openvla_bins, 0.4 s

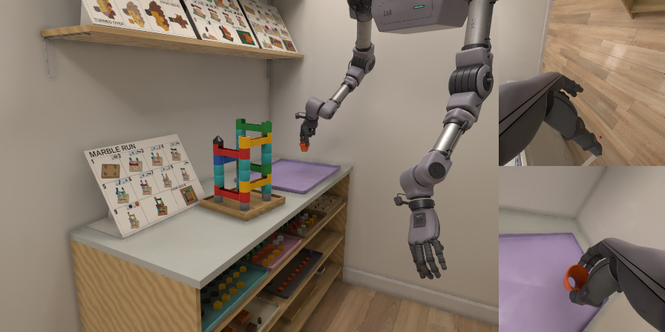R 285 -119 1785, 0 97 24, -7 -24 97, 46, tips 15 17 124, 23 78 125, 5 76 125, -12 41 58, -27 39 53. L 499 256 949, 53 84 9, 64 -47 60, 96, tips 15 12 123, 26 -105 124, 5 -106 125, -16 -106 122, -40 -102 103. Base. Camera 1224, 0 -97 -24

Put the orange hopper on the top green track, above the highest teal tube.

82 108 70 129 108 123 81 128 129 128 128 128 128 128 128 128 128 128 128 128 129 127 128 128 128 128 128 128 255 128 128 128 128 128 128 128 128 128 128 128 128 128 128 128 128 128 128
